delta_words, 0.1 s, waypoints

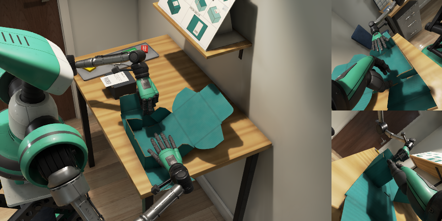R 19 1231 1090, -5 81 59, -43 -55 72, 27, tips 54 105 74, 26 141 101, 4 154 102, -17 145 97, -40 123 85. L -66 1145 1297, 0 100 0, -42 0 91, 22, tips 15 -28 125, 24 -65 125, 7 -65 126, -10 -40 66, -22 -39 60. Base. Camera 1255, 1 66 75, 100 -2 0

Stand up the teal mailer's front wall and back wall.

R down 10 away 1 tipright 1 open 9t508492507i500503497m501500500r500500500l500500500 L right 56 up 10 away 28 tipaway 3 cw 1 tipright 6 open 1t500500500i500500500m500500500l500500500 B500500500
